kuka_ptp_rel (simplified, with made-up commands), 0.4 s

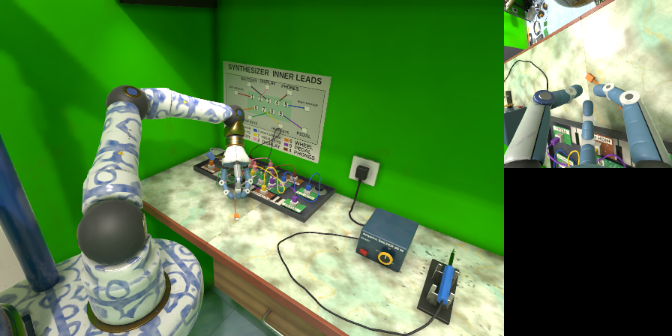R joints -66 63 -68 87 27 89 -61, 443 111 941, -35 -49 -80, 46 66 -60, 20, tips 0 -18 147, 16 9 146, -16 9 146. Torso joints 525. Base. Camera -34 -445 1427, 61 63 -47, 73 -68 3

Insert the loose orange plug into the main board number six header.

PTP_REL {A1 0.09, A2 0.83, A3 0.35, A4 -0.02, A5 -0.63, A6 0.42, A7 0.07}
GRIP(20.8)
